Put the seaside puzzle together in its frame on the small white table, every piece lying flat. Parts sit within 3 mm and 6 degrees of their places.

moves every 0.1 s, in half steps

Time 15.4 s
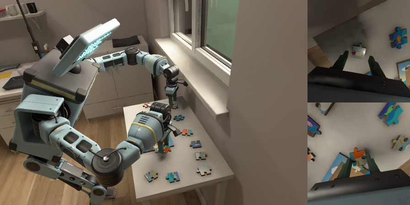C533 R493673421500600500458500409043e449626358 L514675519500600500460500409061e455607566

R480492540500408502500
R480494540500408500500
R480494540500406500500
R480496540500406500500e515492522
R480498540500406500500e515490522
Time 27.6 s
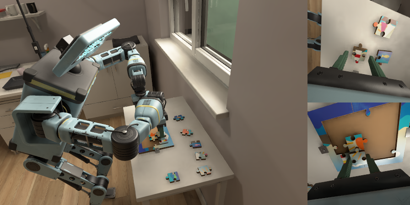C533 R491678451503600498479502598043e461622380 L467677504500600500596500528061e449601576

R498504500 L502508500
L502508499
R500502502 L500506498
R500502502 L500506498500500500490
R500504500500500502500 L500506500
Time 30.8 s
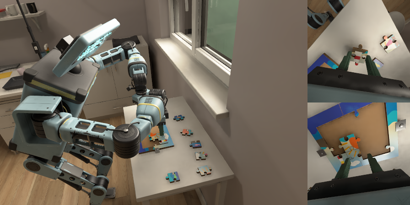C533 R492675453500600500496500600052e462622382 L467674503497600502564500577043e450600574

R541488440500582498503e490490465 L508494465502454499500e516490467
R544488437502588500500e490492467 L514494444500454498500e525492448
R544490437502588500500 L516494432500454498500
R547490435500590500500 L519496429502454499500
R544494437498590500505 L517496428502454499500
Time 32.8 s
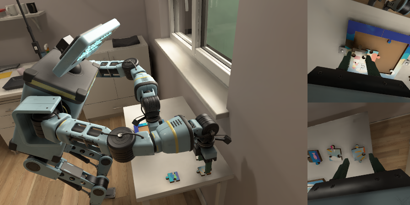C533 R535675391500600500519500402060e460619376 L483675438497600502480497598043e459606508

R500510498 L502510500
R500506502 L501506502
R500504500
R500502500
L500500500
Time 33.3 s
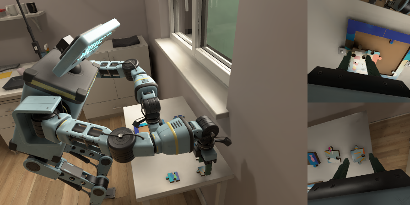C533 R535677391500600500519500402060e460620376 L483676438497600502480498598043e459607508

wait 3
L500502498500498500500
R500502500 L502502499500496500500
R500504500 Le502514500
R500506500 L502504500
R500506500500502500500 L500506500
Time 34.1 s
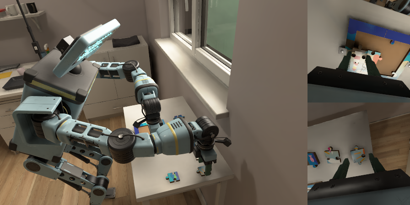C533 R535677391500600500519500402060e460621376 L484677438497600502478498598043e459609508

R500506500 L500506500
R500508500 L498508500
R502508500 L498508500499502498500
R502508500 L498506501497502495500
R500506500500500500492 L498504501497502495500
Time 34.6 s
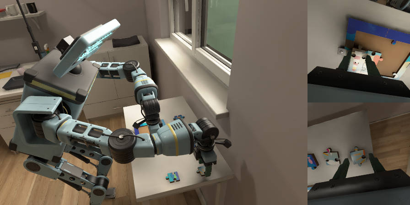C533 R535679391500600500518500402060e460622376 L484678438499600501479499598043e459609509

R500506500 L500504500
R500506500 L500504498
R500506500
R500506500 L500504500
R500506500 L500500500
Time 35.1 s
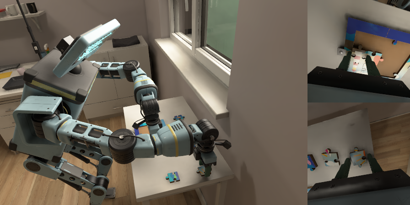C533 R535681391500600500518500402052e460622377 L484679438500600500480500598043e459609509

hold
L500498500
hold
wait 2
R498500500500500500484 L500500500500500500510
L500500500500500500505
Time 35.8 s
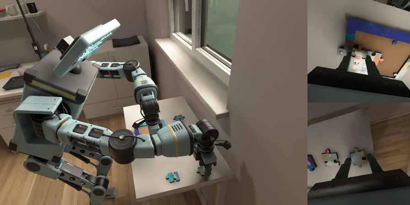C533 R535681391500600500518500402052e460623376 L484679438500600500480500598049e459609509

hold
hold
hold
hold
hold
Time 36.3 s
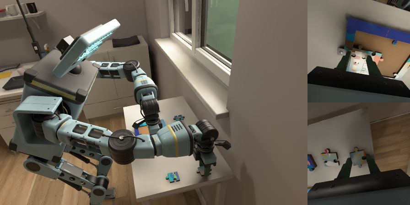C533 R535681391500600500518500402043e460623376 L484679438500600500480500598048e459609509

hold
R502498500 L500498500
R500490500 L500492500
R500482500500502500500 L500486502
R500482500502506500500 L497490514
R500486502502512500500 L494498523
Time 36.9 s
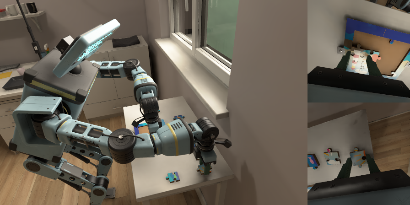C533 R535678391500600500515500401043e460622376 L483677440500600500480500598048e460608511

R500490502502524500500 L495506521
R500492500502534500500e502490500 L498512510
R500492498502540500500 L500514502
R500492500502540500500 L500512500
R500496500501538502500 L498512500
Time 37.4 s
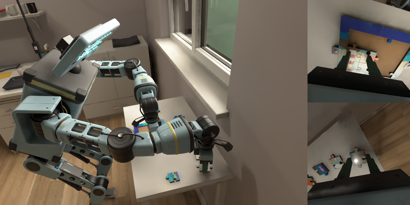C533 R535676391500600502482502402043e460620376 L483679442500600500480500598048e460608514

R500496502501538502500 L498506500
R496496509502538500500 L498498500
R487496519500538500500 L498488501500502500503
R475494537500540500500 L499480512498512500500
R464492555500540500500 L497480528500528500500
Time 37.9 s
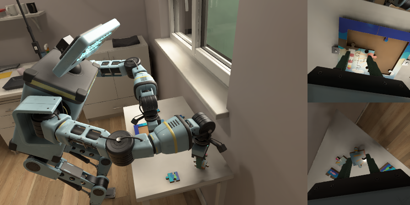C533 R531674397500600503448502415043e458621373 L482676444500600500486500599051e461607515

R458494564500538502500e490506481 L495484554500554500500
R458496562501538502500e493504486 L490486574500576500504
R458496562501540502500 L490488584500586500500
R458496562500540502500 L490490584500588500500
R458496562500538502500 L490490584500588500500
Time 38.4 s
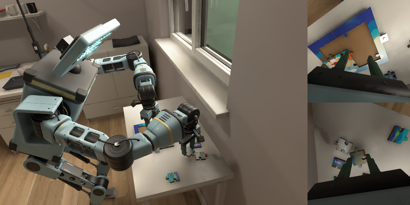C533 R520673414500600502421501439043e457623370 L480673464501600500556500583055e462604535

R458498562500538502500 L489492586502588500504
R458498562502540500500 L490494584502588500500
R459496560502540500500 L490494584501588502500
R459498560500536502500e506504516 L490496584500586500500
R460498562500532502500e507502520 L490498584500586500500
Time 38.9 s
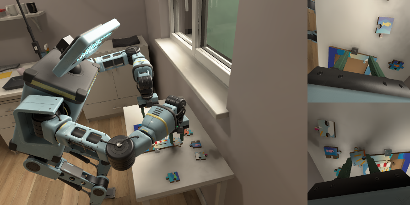C533 R509672431499600502405500470043e457626372 L477671487501600499599500516059e458604558

R460498564500524500500e507506522 L489498586502588500500
R458502562500514500500e508508525 L490500584502588500500
R458504562 L490502584500588500500
R458504562502502500500 L490504584500588500500e457498568
R458504562 L490504584502588500500
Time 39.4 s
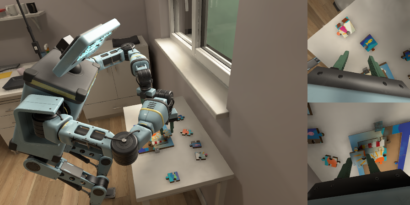C533 R497673448500600503402500480043e460628379 L475671510500600500579499438059e447604579

R459504560 L490504582502588500500
R462506557 L489508578500582500500
R467506552 L491510570500574500500
R476506538 L494512550502554500500
R484508523 L497512530502532500500
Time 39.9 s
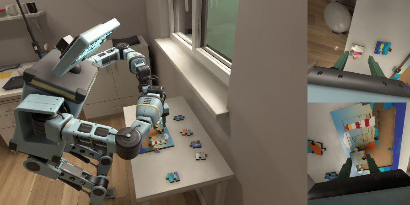C533 R489674461500600503402500480043e461631388 L472674528500600500527500404059e435606593

R494512509 L499512514500516500500
R497512503500500500500 L499512504
R500508500 L500510500
R500506500
hold
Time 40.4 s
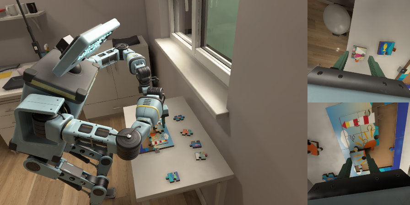C533 R488677461499600503402500480043e461632389 L472676529500600500522500403059e434607594

hold
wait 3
R500500500500502500500
R500502500500504500500
hold
R500504500
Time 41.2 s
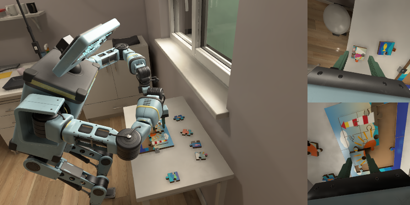C533 R488677461500600503402500481043e461633389 L472676529500600500522500403059e434607594

R500506500
R500506500
R500506500498500500500
R500508500496500499500
R500510500
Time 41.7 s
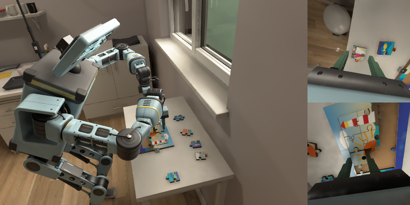C533 R488679461500600501402500481043e461633390 L472676529500600500522500403059e434607594

R500508502498498500500
R500506502498498500500
R502502500498500500500
hold
hold
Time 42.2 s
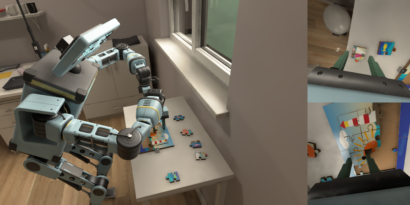C533 R488680462500600500402500481043e461633390 L472676529500600500522500403059e434607594

hold
R500500500500500500510
R500500500500500500505
R500498500
R500492500
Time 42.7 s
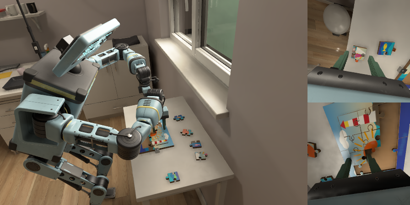C533 R488679462500600500402500481048e461633390 L472676529500600500522500403059e434607594

R502484500500498500505e504486499
R513476497500488500500e506478499 Le503494497
R531474493500474502509e508470502
R559474487500450502500e513444507
R582478483500430500500e514430512
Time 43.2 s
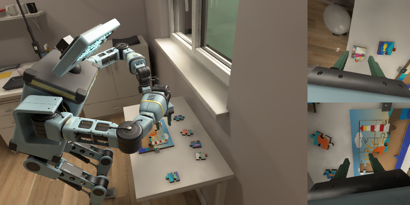C533 R498673460500600500411499455058e463625391 L472676529500600500522500403059e434606594

R593482481500422500500e511448523
R591490481500422500500e508472533
R587498482500426500500e507486541
R582502483500428500503e505490548
R565512487500442500500
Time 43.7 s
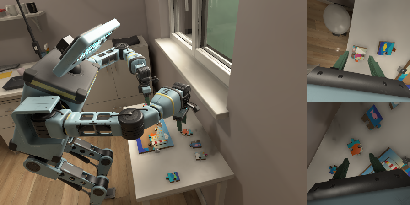C533 R521672455499600500460500408061e465617401 L472676529500600500522500403059e434607594

R541520491500462498500
R520522495499480498500
R509518498
R502512500
R500508500500500500500
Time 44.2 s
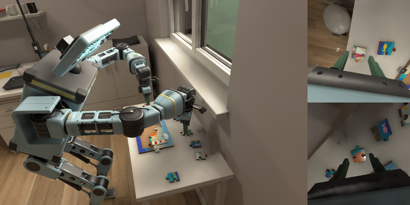C533 R525676454500600500472500404061e465619406 L472676529500600500522500403059e434607594

hold
hold
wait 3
R498508500
R498516501500502500490
R500520502
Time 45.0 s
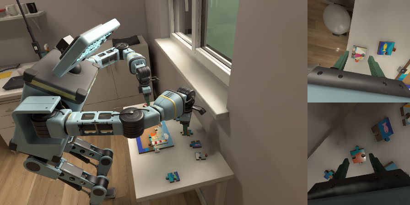C533 R525678454500600500472500404056e465620406 L472676529500600500522500403059e434607594

R500518502
R500512500
R500508500
hold
R500502500
